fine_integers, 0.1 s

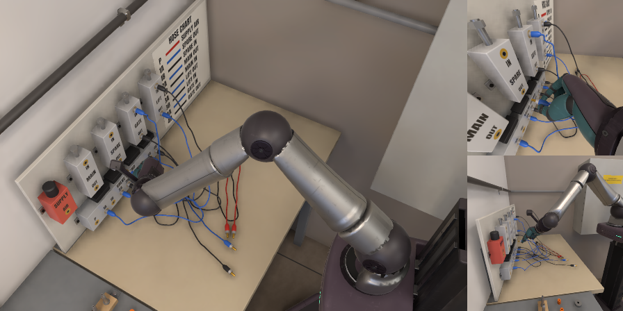R 707 -131 195, 64 -16 -75, -23 -97 0, 2, tips 16 35 124, 16 58 125, 7 45 63, -10 42 56, -22 42 51. Base. Camera 245 507 1280, 16 -57 -80, -96 -27 0
70697,-13068,19509,28432,-3343,10685,192,1568,3480,12406,1580,5838,12492,670,4507,6276,-985,4244,5633,-2180,4199,5105,0,0,0

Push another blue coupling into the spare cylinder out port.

72941,-15420,18829,28545,-3160,10647,0,1761,4931,11952,1770,4542,12022,667,4506,6255,-985,4344,5534,-2158,4171,5134,9,-5,0
